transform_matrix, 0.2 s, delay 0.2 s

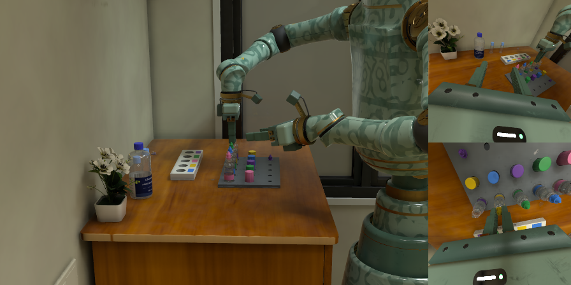R 464 -288 96, -1 0 -100, 20 98 0, 11. L 443 77 197, 70 -68 -21, -70 -71 -1, 52. Base. Camera 667 1384 520, -8 -96 -25, -100 9 -2
right matrix: -0.981 0.195 -0.008 0.464 0.195 0.981 0.002 -0.288 0.008 0.000 -1.000 0.096; gripper: 0.011
left matrix: 0.144 -0.700 0.699 0.443 -0.149 -0.714 -0.684 0.077 0.978 -0.006 -0.207 0.197; gripper: 0.052
base: 0.000 0.000 0.000

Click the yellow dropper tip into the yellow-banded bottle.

right matrix: -0.981 0.195 -0.010 0.463 0.195 0.981 0.001 -0.287 0.010 -0.001 -1.000 0.096; gripper: 0.024
left matrix: 0.143 -0.701 0.699 0.443 -0.149 -0.714 -0.684 0.077 0.978 -0.006 -0.207 0.197
